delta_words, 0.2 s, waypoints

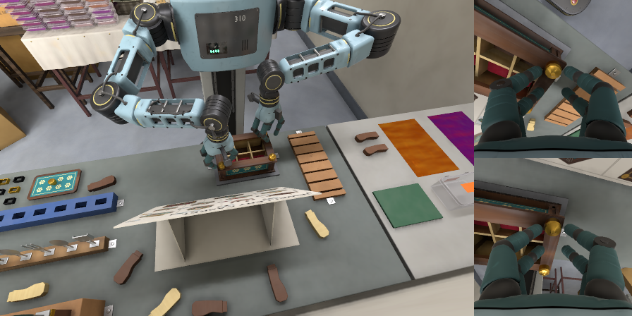R -59 597 410, -3 100 9, -93 0 -37, 30, tips 19 -22 131, 19 24 131, -19 22 131, -19 -21 131. L 105 597 520, 7 99 -8, 75 0 66, 30, tips 19 23 131, 19 -23 131, -19 -22 131, -19 22 131. Base. Camera 691, 0 82 57, 100 1 0

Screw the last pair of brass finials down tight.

R left 4 near 2 ccw 13 open 1t500500501i500500500m500500500r500498500 L right 4 away 4 ccw 18 open 1t500500500i500500500m500498500r500502500 B500500500
